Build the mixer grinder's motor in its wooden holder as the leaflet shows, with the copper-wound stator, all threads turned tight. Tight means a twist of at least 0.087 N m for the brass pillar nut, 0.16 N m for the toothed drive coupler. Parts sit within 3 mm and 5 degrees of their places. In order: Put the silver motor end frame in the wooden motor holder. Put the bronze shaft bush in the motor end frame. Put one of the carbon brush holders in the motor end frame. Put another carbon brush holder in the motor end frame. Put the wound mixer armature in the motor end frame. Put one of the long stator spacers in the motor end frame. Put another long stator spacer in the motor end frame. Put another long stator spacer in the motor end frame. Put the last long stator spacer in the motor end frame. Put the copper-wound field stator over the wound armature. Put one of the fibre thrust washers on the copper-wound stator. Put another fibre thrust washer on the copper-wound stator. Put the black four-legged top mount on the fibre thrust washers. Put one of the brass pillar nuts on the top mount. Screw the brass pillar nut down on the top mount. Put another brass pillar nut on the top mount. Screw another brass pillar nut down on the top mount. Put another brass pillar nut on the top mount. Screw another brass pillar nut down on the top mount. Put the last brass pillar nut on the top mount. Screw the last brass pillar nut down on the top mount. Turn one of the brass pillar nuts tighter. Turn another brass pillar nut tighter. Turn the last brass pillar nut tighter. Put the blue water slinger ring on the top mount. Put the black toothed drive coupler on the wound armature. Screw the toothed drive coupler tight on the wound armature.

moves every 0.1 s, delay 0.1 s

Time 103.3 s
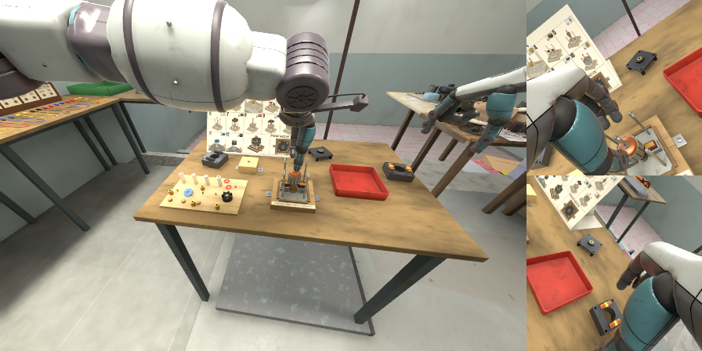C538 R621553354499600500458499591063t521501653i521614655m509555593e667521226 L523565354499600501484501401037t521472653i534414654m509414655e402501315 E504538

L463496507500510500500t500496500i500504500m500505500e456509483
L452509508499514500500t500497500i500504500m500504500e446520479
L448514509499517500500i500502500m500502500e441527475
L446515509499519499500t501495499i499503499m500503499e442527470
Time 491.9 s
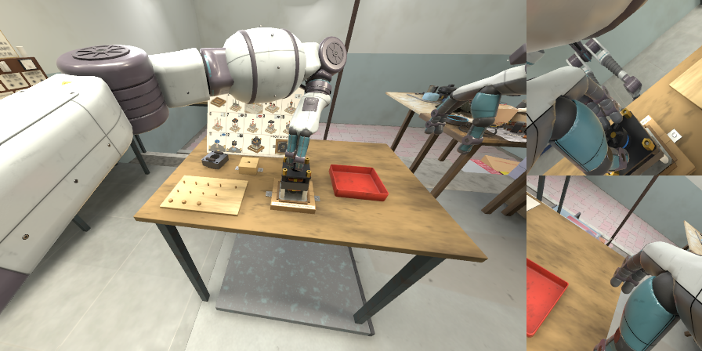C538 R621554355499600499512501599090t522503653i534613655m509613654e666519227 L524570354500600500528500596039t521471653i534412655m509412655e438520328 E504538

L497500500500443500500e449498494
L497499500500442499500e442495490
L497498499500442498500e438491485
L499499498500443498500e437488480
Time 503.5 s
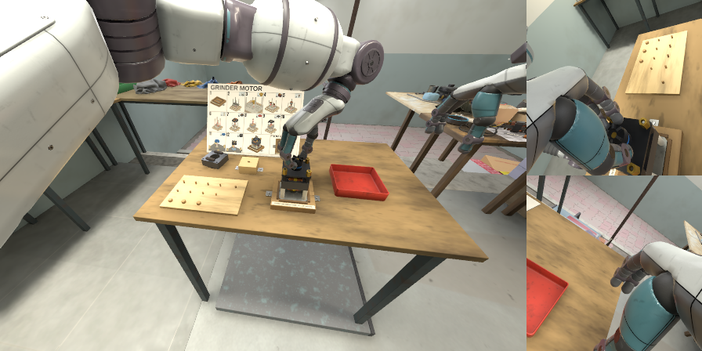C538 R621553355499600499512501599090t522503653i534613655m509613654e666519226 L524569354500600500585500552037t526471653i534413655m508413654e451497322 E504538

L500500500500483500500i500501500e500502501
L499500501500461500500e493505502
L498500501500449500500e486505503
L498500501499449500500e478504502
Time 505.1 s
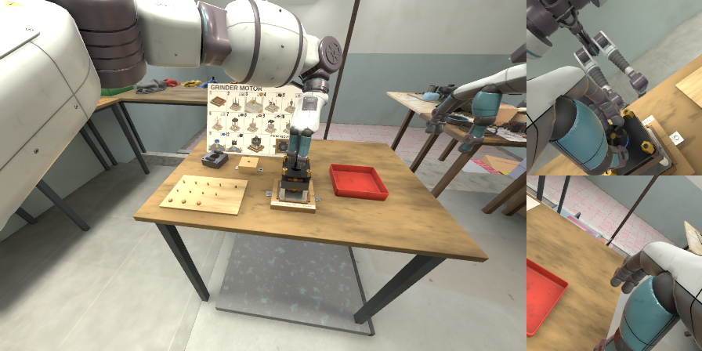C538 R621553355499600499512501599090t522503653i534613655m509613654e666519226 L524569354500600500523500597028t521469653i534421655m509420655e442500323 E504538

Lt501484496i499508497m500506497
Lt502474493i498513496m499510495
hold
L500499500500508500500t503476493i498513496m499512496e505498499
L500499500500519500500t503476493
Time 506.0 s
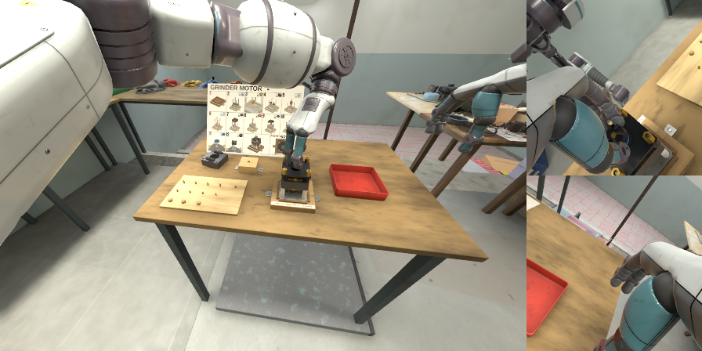C538 R621553355499600499512501599090t522503653i534613655m509613654e666519226 L524570354500600499557501582022t527465653i534421655m508423653e448499323 E504538

L500498500501527501500e507494497
L500498500501525501500t493469488m500511495
L500498500501517500500t491470489
L500498501501508500500t488470489m501510496
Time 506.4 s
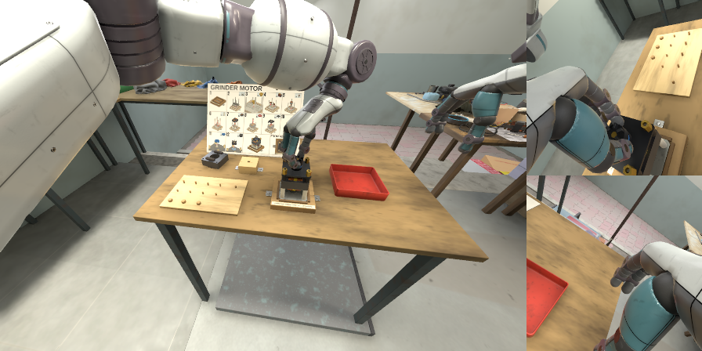C538 R621553355499600499512501599090t522503653i534613655m509613654e666519226 L524570354499600499582501557020t532463652i533421655m507425653e450498322 E504538

hold
Lt487470489
Lt494474491i498518494m500509496
Lt494488497i499508498m500504498
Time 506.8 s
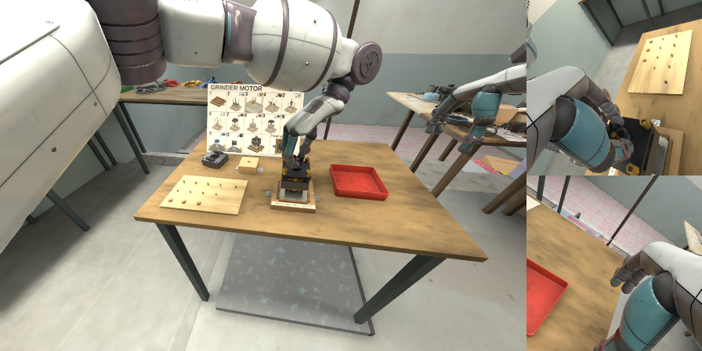C538 R621553355499600499512501599090t522503653i534613655m509613654e666519226 L524570354499600500583501555020t532463652i533420655m508424653e451498322 E504538

Lt500501500i500501500m499500500
Li500499500m500499500
Lt499501500
L500499500i500499500m501500500
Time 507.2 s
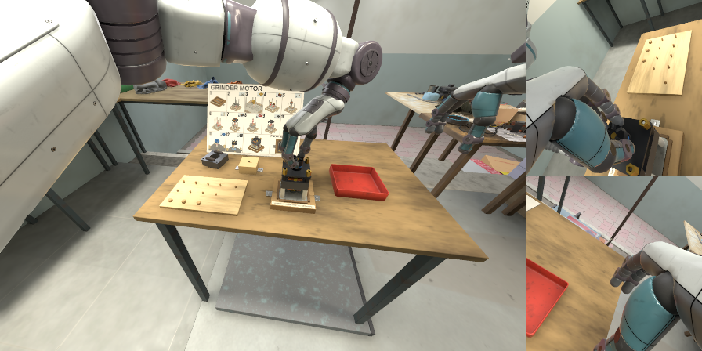C538 R621553355499600499512501599090t522503653i534613655m509613654e666519226 L524570354499600500584501555024t533465653i533419655m507422654e451498322 E504538

Lt499502500i500498500m500499499
Lt497505500i500494499m500494499
Lt492507500i500494499m501491499
Lt491506500m502490500
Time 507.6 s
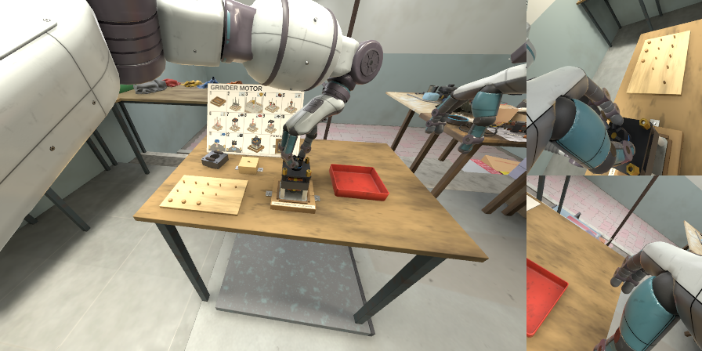C538 R621553355499600499512501599090t522503653i534613655m509613654e666519226 L524569354499600500584500554031t531468653i533415655m507419653e451498322 E504538

Lt493502500i500499500m501495501
L500495500t496500500m501499501e501493497
L500488500e503486494
L494478500500497500500t498499500e498479491
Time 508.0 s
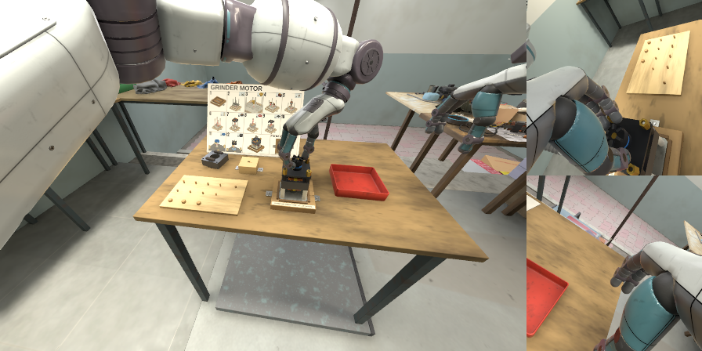C538 R621553355499600499512501599090t522503653i534613655m509613654e666519226 L524568354500600500584500554039t523472653i533413654m509412654e451495321 E504538

L485472500500493500500e491475489
L471473502500488499500e476476489
L457481503500484500500e462485492
L448486505499480500500e453492494
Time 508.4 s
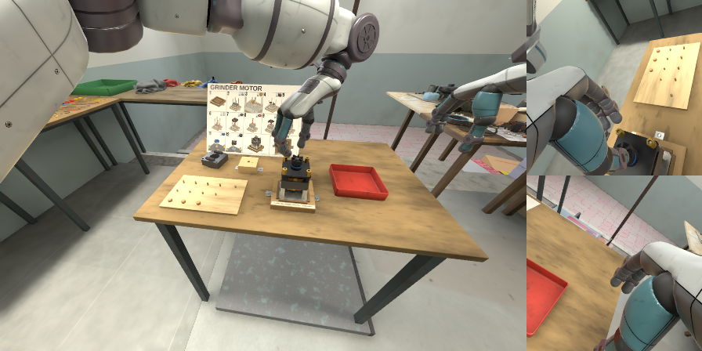C538 R621553355499600499512501599090t522503653i534613655m509613654e666519227 L516557355500600501577500564038t521471653i533413654m509412654e441486317 E504538

L446489505499479500500e453494493
L448489504499481500500e454495491
L452490503499484500500e457497490
L462491503500489500500e465503494
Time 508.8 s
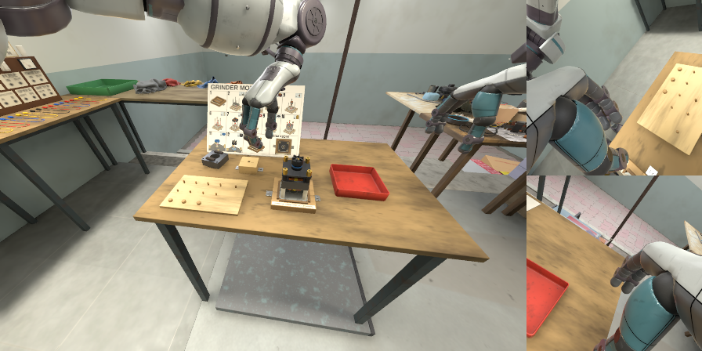C538 R621553354499600499512501599090t522503653i534613655m509613654e666519226 L494552356500600500555500583038t521471653i533413654m509412654e422484313 E504538

L474495502500494500500e475507498
L487498501499497501500
L496499501
hold
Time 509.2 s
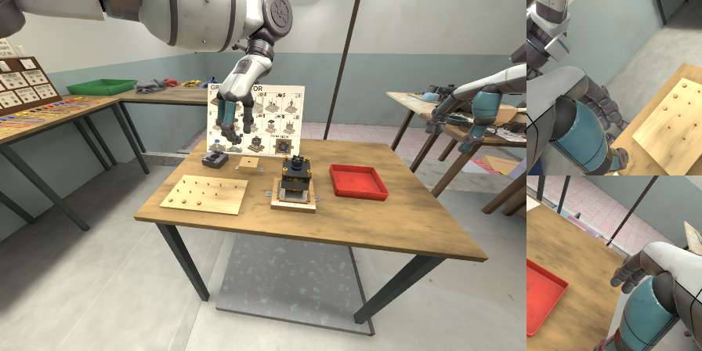C538 R621553355499600499512501599090t522503653i534613655m509613654e666519226 L484550357500600500548500588038t521471653i533413654m509412654e415486312 E504538

hold
hold
hold
hold
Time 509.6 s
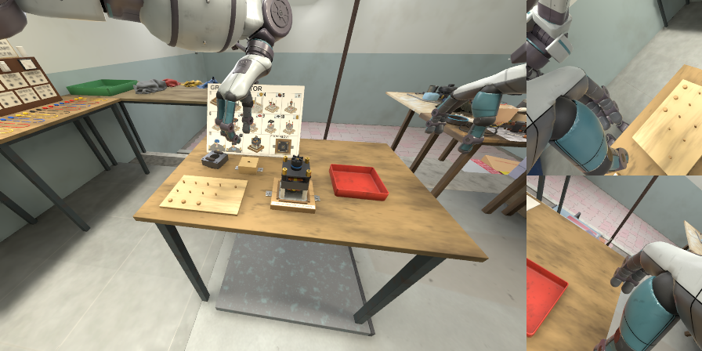C538 R621553355499600499512501599090t522503653i534613655m509613654e666519226 L484550357500600500548500588038t521471653i533413654m509412654e415486312 E504538

hold
hold
hold
hold
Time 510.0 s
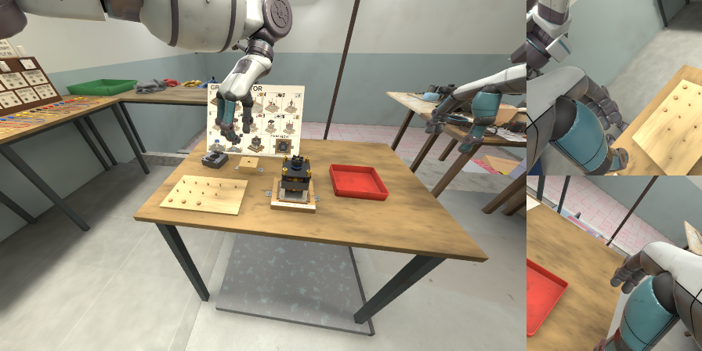C538 R621553355499600499512501599090t522503653i534613655m509613654e666519226 L484551357500600500548500588038t521471653i533413654m509412654e415486312 E504538

hold
hold
hold
hold
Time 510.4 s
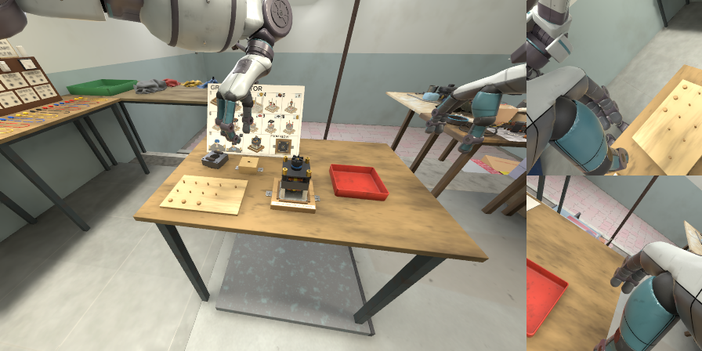C538 R621553355499600499512501599090t522503653i534613655m509613654e666519226 L484551357500600500548500588038t521471653i533413654m509412654e415486312 E504538

done
